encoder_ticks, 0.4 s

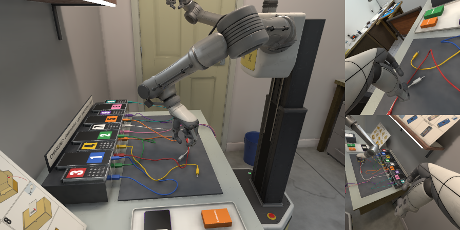R joints 80 68 -27 102 -72 93 -160, 478 -169 519, -13 12 -98, 72 69 -1, 12, tips 16 31 122, 18 71 124, 7 47 80, -11 44 71. L joints 76 72 -103 92 -85 93 0, 464 431 57, 0 0 -100, 83 -56 0, 9, tips 17 -33 122, 18 -69 124, 7 -47 80, -11 -43 71. Torso joints 770. Base. Camera 516 1117 487, -1 -91 -41, -100 1 0
2963,2820,1740,3206,1227,3108,228,12,16,31,122,18,71,124,7,47,80,-11,44,71,2914,2863,875,3100,1082,3101,2046,9,17,-33,122,18,-69,124,7,-47,80,-11,-43,71,770,0,0,2048

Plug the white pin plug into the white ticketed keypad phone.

2963,2820,1740,3206,1227,3108,228,12,17,30,122,18,71,124,7,47,80,-11,44,71,2878,2817,863,3027,1059,3087,2034,2,17,-38,120,19,-63,123,7,-47,79,-11,-43,71,770,0,0,2048
